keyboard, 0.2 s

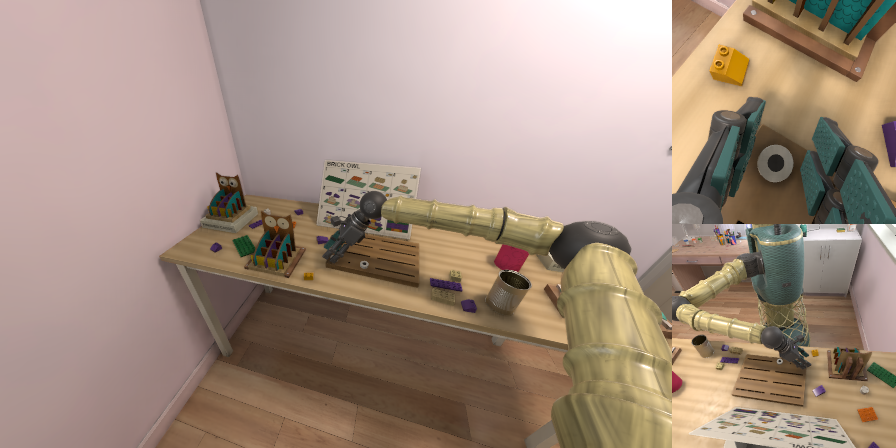R -16 512 619, -57 82 2, 4 0 100, 42. Base. Head -8 33. Camera 570, 0 54 84, 100 0 0

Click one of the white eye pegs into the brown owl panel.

> d1 f4
